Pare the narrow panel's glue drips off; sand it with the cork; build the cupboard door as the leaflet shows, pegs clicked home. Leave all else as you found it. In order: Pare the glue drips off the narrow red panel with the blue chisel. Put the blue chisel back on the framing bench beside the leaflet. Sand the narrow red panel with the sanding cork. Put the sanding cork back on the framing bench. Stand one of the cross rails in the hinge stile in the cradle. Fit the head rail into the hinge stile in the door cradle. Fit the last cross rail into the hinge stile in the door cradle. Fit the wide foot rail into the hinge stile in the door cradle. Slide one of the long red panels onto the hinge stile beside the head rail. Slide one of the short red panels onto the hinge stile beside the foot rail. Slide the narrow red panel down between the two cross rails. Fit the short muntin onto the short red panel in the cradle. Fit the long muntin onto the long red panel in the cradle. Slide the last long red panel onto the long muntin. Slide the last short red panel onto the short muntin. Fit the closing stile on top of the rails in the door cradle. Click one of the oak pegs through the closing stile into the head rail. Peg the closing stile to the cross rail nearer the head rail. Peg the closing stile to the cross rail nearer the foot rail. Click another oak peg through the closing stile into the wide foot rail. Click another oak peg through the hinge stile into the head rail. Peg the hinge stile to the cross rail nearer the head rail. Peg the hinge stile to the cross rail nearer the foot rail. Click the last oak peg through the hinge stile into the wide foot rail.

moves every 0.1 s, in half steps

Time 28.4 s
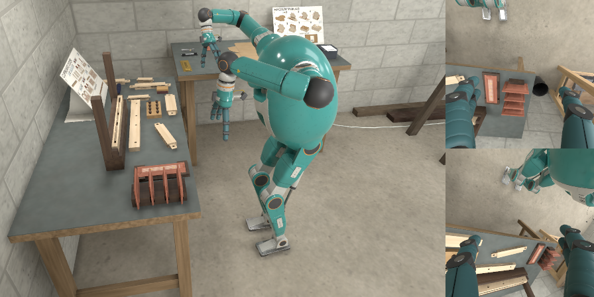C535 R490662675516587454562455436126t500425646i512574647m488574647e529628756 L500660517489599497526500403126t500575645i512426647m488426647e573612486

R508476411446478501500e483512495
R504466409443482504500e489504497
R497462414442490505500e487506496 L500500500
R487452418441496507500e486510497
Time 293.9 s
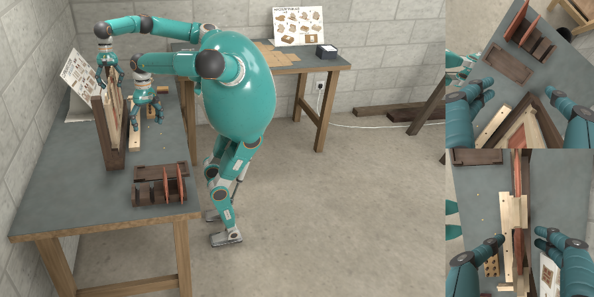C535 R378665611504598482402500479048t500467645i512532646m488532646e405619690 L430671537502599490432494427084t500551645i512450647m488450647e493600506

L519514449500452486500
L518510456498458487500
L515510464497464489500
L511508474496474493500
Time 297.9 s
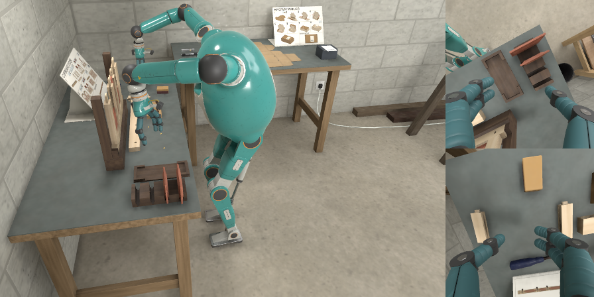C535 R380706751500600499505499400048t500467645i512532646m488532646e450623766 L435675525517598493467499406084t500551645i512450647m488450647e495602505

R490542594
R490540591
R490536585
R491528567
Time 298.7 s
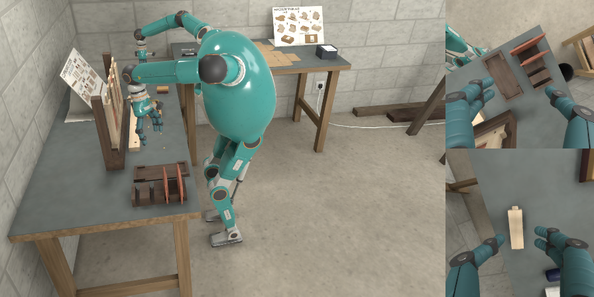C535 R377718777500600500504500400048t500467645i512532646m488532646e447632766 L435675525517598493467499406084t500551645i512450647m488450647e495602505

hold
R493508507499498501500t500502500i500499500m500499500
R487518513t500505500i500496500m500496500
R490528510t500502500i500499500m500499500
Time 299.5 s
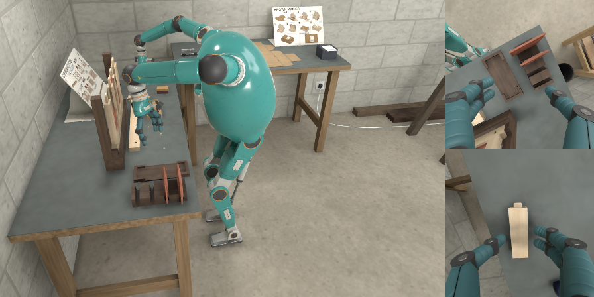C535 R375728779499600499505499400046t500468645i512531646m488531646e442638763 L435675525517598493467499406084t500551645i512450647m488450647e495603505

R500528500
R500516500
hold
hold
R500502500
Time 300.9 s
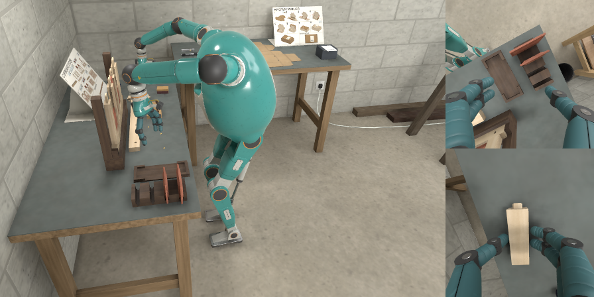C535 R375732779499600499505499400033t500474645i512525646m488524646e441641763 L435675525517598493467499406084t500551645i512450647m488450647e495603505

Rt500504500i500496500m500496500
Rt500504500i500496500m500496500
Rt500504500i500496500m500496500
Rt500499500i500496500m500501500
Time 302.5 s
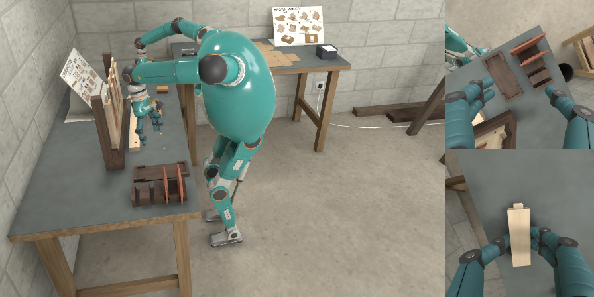C535 R375732779499600499505499400021t500481644i512519646m488519646e441641763 L435675525517598493467499406084t500551645i512450647m488450646e495603505

R500490500
R500472500
R500446494501502501500
R498424484500504503500
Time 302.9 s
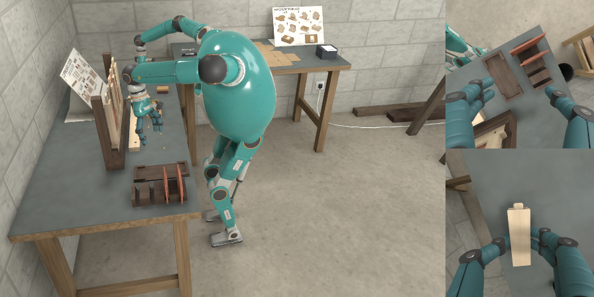C535 R375725778498600500505500400021t500481644i512519646m488519646e443636764 L435675525517598493467499406084t500551645i512450647m488450647e495603505

R497412472499510507500
R494412458496514513500
R492412448495516517500
R491416444495516517500
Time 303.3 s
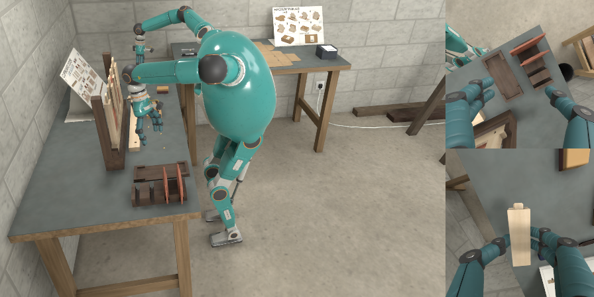C535 R373705770489599498495498400021t500481644i512519646m488519646e451624767 L435675525517598493467499406084t500551645i512450647m488450646e495603505

R492416442493516518500
R492416442492518517500
R491418441490518519500
R489420439490518519500
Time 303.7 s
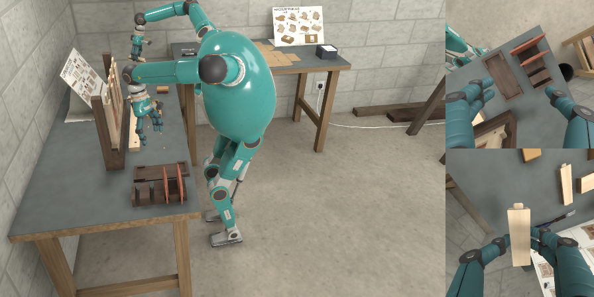C535 R371686757475597495483491402021t500481644i512519646m488519646e459615768 L435675525517598493467499406084t500551645i512450647m488450647e495603505

R489420437490518519500
R490422435489518520500
R489422434488518521500
R488424432488518521500
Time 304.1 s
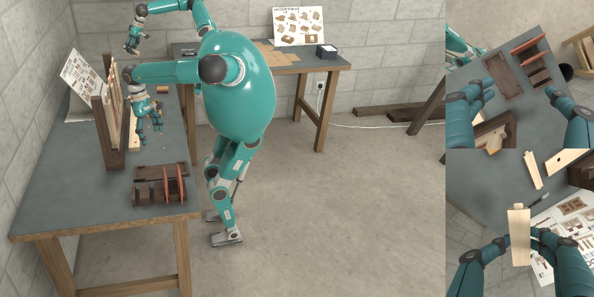C535 R369668742460591492472479406021t500481644i512519646m488519646e464610768 L435675525517598493467499406084t500551645i512450647m488450646e495603505

R488428429485518521500
R487430427485518521500
R487432424483520523500
R486436422481520523500
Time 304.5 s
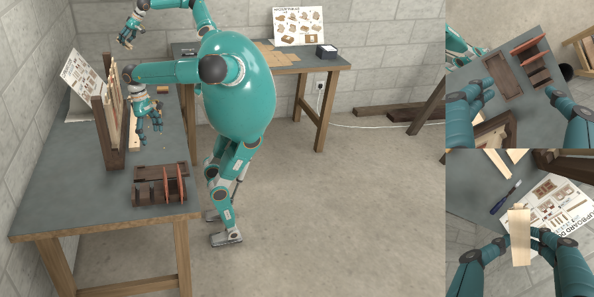C535 R366652726444582489463464414021t500481644i512519646m488519646e465609768 L435675525517598493467499406084t500551645i512450647m488450647e495603505

R486438420479518524500
R486442417479518524500
R484448415478518526500
R483452411475518526500t500523490i500479491m500478491e453514488
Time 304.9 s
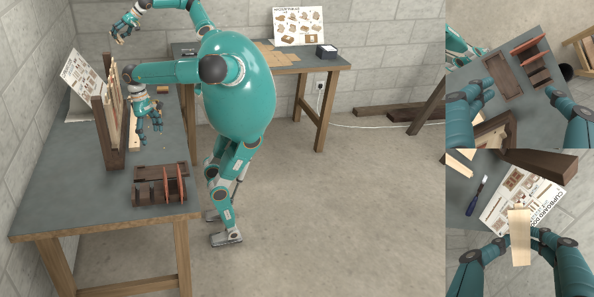C535 R363639707428568486461443427021t500481644i512519646m488519646e458611767 L435675525517598493467499406084t500551645i512450647m488450647e495603505

R483458408472518526500
R484462404471518527500
R484474401469516529500
R481480398468514530500
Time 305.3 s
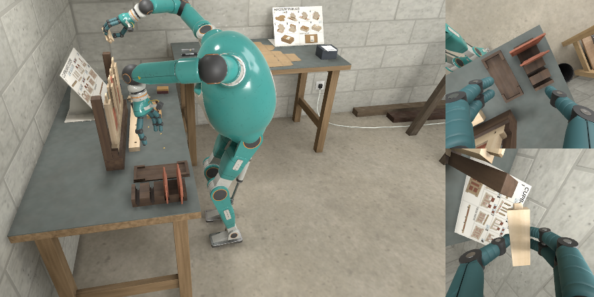C535 R359630686415549483466422447021t500481644i512519645m488519646e444616761 L435675525517598493467499406084t500551645i512450647m488450647e495602505

R481488398467512529500e413542446
R481496396465512530500e411548436
R483506394465510530500
R483514397467506529500
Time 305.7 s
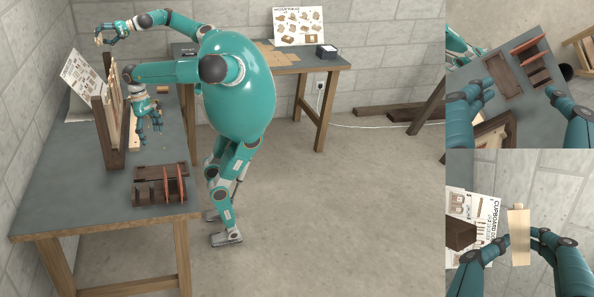C535 R355629663405525481480406473021t500481644i512519645m488519646e424627747 L435674525517598492467498406084t500551645i512450647m488450647e495602505

R484524404468504527500
R487526415469504526500e452572423
R490524429475502520500e466558434
R494516452483500514500
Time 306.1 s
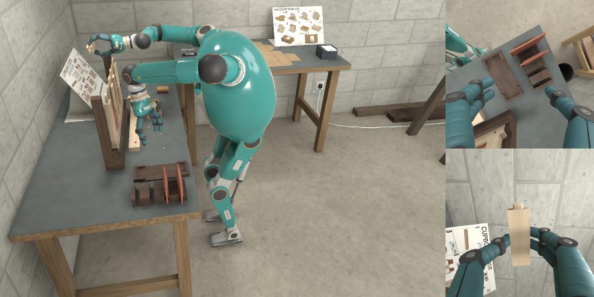C535 R352633644402504481496400496021t500481644i512519645m488519646e412643730 L435675525517598493467499406084t500551645i512450647m488450647e495602505

R495512473490500510500
R498504490
hold
hold
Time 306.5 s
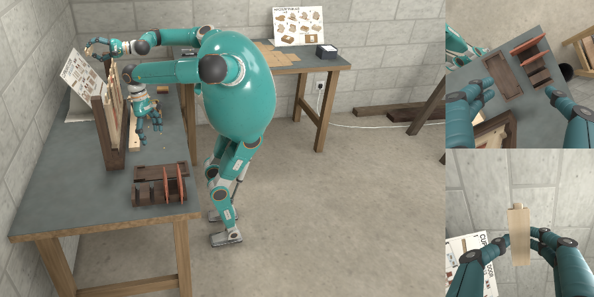C535 R352635641402499481501400500021t500481644i512519645m488519646e411646726 L435674525517598493467499406084t500551645i512450647m488450647e495602505

B499500500
B490500500
B475501501
B461501501
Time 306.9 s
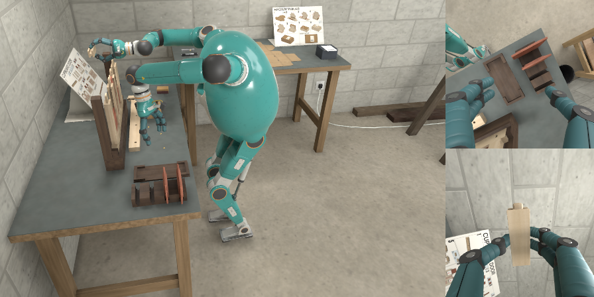C535 R357636642402500481500400500021t500481644i512519645m488519646e416646727 L441675526518598493467499406084t500551645i512450647m488450646e499602506

B454501502
B456501502
B466501501
B482501500
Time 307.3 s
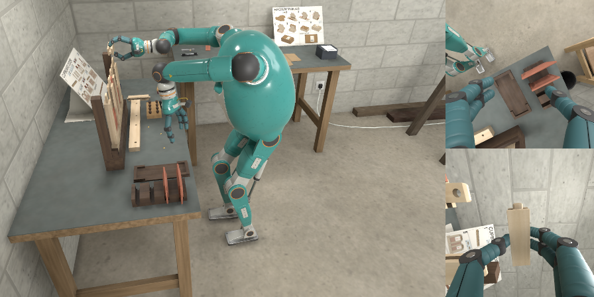C535 R377634644402499480501400500021t500481644i512519645m488519646e434646730 L461674529517598493468498405084t500551645i512450647m488450646e519602509

hold
hold
hold
hold
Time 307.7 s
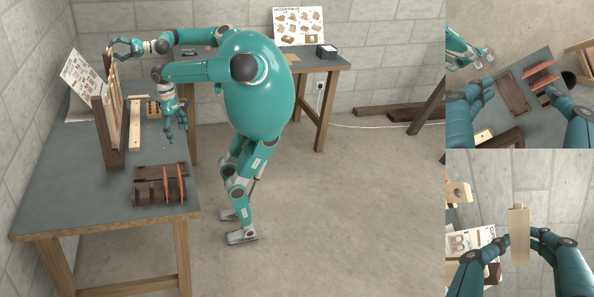C535 R375635644402500480500400500021t500481644i512519645m488519646e435646730 L459675528517598493468499405084t500551645i512450647m488450647e519602509

hold
hold
R499502499
hold
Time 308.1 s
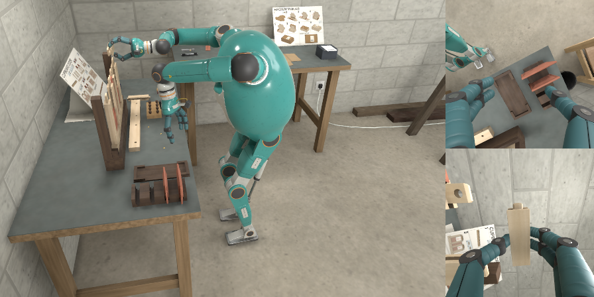C535 R375635644402499480501400500021t500481644i512519645m488519646e435646730 L460675528517598493468499405084t500551645i512450647m488450647e519602509

hold
R500502500
R500514500
R501528499
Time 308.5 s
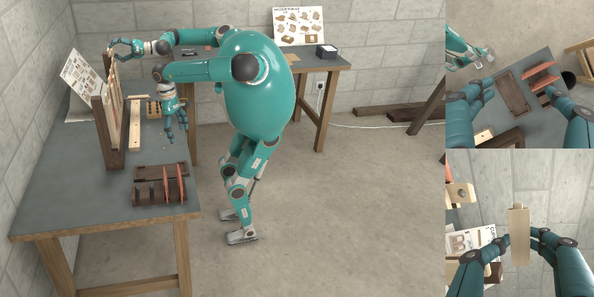C535 R376637644402500480501400500021t500481644i512519645m488519646e435647730 L460675528517598493468499405084t500551645i512450647m488450647e520602509

R503542497
R501546499500498500500
R500542500
R501532499e504512501
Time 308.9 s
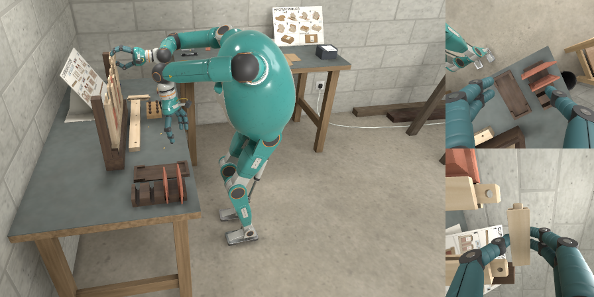C535 R376647643402500479500400500021t500481644i512519645m488519646e436653730 L460675528517598493468499405084t500551645i512450647m488450646e520602509

R501516499
hold
hold
hold
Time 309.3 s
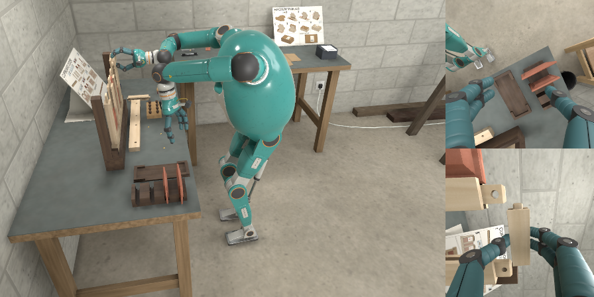C535 R376648643402500479500400500021t500481644i512519645m488519646e436653730 L460675528517598493468499405084t500551645i512450647m488450647e520602509

R490500499497502503500
R480502497494502509500
R484510499
R496516499
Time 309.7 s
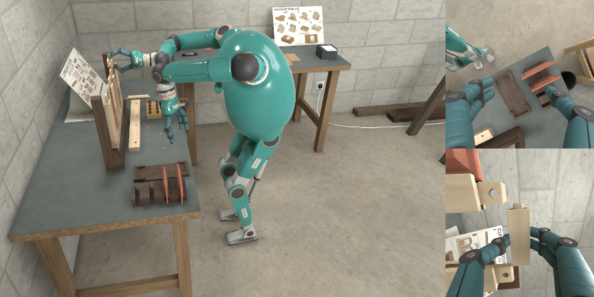C535 R373649643402496481504400502021t500481644i512519645m488519646e436656729 L460675528517598493468499405084t500551645i512450647m488450646e519602509

R500518500
R501518501501500501500
R500520503506500503500
R500524503510500501500
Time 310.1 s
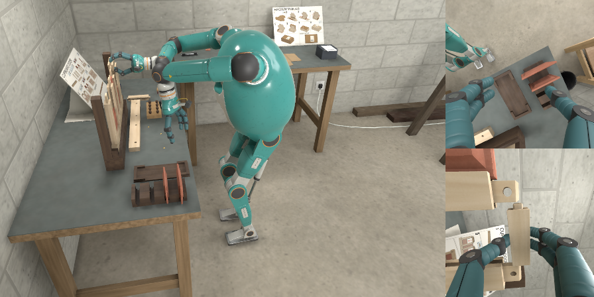C535 R373653643402495480505400499021t500481644i512519645m488519646e437658730 L460675528517598493468499405084t500551645i512450647m488450647e520602509

R499524501
R500522500503500500500e501504501
R501514496
R501504493
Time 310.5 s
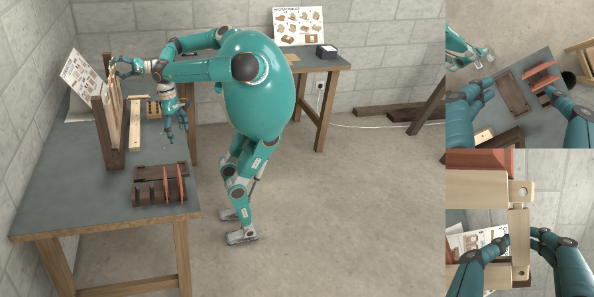C535 R373657643402496480505400497021t500481644i512519645m488519646e438659730 L460675528517598493468499405084t500551645i512450647m488450646e520602509

R501504496497500500500
R500504500493500499500
R500506500493500499500
R500506500493500499500
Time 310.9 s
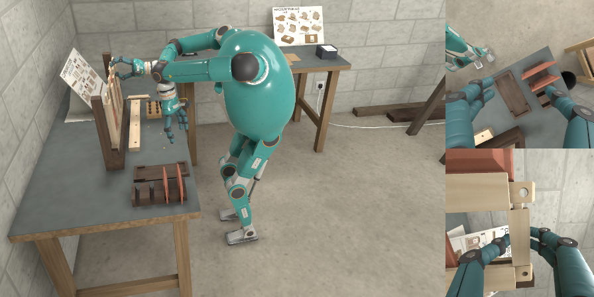C535 R373658643402496481504400501021t500481644i512519645m488519646e438661729 L460675528517598493468499405084t500551645i512450647m488450647e520602509

hold
hold
hold
R500504500
R499510501
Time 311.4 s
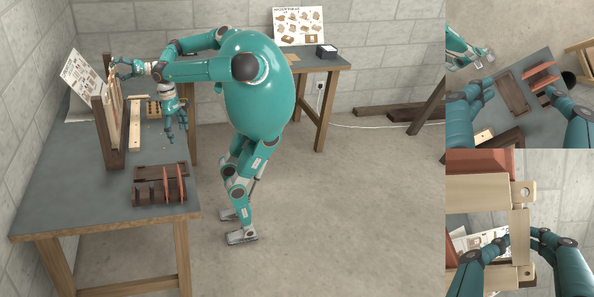C535 R373659643402495481504400503021t500481644i512519645m488519646e438662729 L460675528517598493468499405084t500551645i512450647m488450647e520602509

R500512503500498500500
R501510501
hold
R500504500
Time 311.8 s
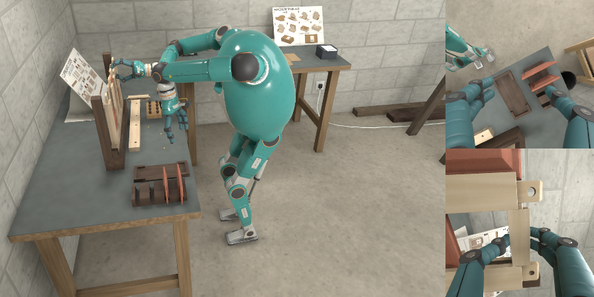C535 R373661643402495480504400503021t500481644i512519645m488519646e439663729 L460675528517598493468499405084t500551645i512450647m488450647e520602509

hold
hold
R504516501t500518493i500484494m500483493
R510534501t500506498i500494498m500494498e504514501
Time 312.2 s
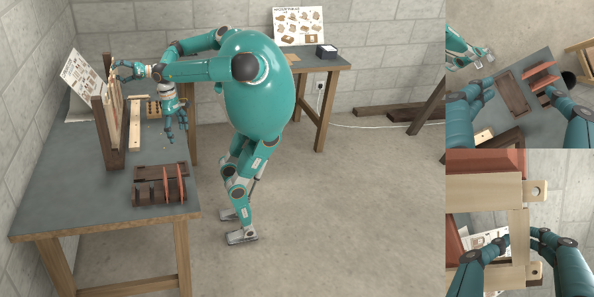C535 R374664643402496480504400503021t500480644i512519645m488519646e439664730 L460675528517598493468499405084t500551645i512450647m488450646e520602509

R513548501t500499500i500501500m500501500
R514552503t500498500i500502500m500502500
R514554503t500498500i500503500m500503500
R513550501
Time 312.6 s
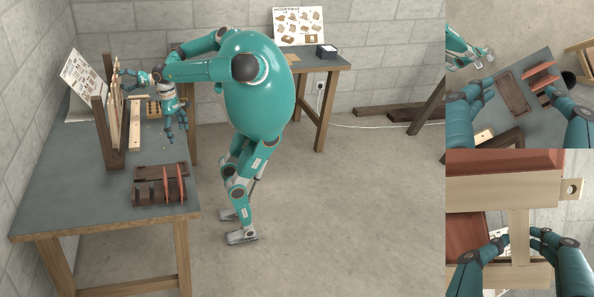C535 R377675644402496480504400503027t500477645i512522646m488521646e442670730 L460674528517598493467499405084t500551645i512450647m488450646e520602509

R507540501e507516498
R503532500t500500499
R500526500
R501530499
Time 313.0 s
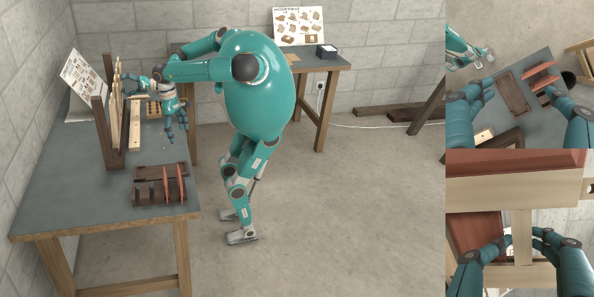C535 R377680644402494480505400503026t500482642i512525646m488525647e443673729 L460674528517598493468499405084t500551645i512450647m488450647e520602509

R500534500t500495502
R500536500t500492503i500495499m500495499
Rt500492503
R500500500t500498501i500499500m500500499
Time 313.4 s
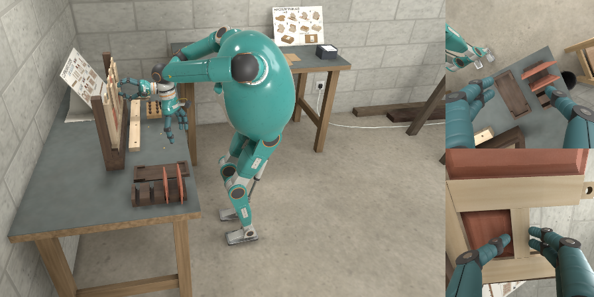C535 R377686644402496480504400503029t500475645i512522646m488522646e444676729 L460675528517598493468499405084t500551645i512450647m488450646e520603509

Ri500501500m500502500
hold
hold
hold
hold
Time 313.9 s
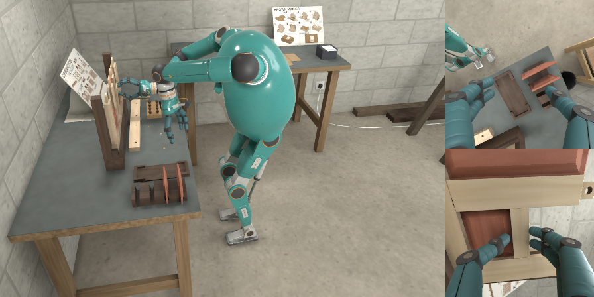C535 R378686644402496480504400503030t500476645i512523646m488524646e444676729 L460675528517598493468499405084t500551645i512450647m488450646e520602509

R497500500
hold
hold
hold
